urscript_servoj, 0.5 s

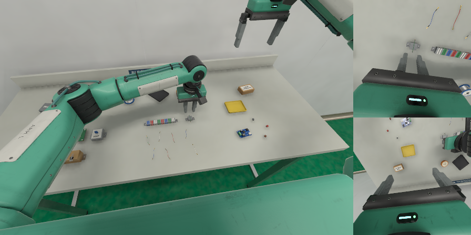R joints 96 52 -69 91 -85 115 -139, 600 -349 311, 0 0 -100, 0 100 0, 110. L joints 76 -1 -84 79 75 -94 78, 558 -135 44, 0 0 -100, -1 100 0, 26. Torso joints 628. Camera 130 -13 552, 61 -9 -79, -15 -99 0
servoj([1.6748, 0.9021, -1.2079, 1.5930, -1.4907, 2.0112, -2.4191]) # right
rq_move(0) # right
servoj([1.3332, -0.0147, -1.4584, 1.3703, 1.3125, -1.6344, 1.3698]) # left
rq_move(195) # left
set_torso([0.628])

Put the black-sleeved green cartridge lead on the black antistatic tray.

servoj([1.6764, 0.9012, -1.2074, 1.5918, -1.4901, 2.0130, -2.4190]) # right
servoj([1.3151, -0.0153, -1.4934, 1.3578, 1.3026, -1.5957, 1.3664]) # left
rq_move(213) # left
set_torso([0.627])
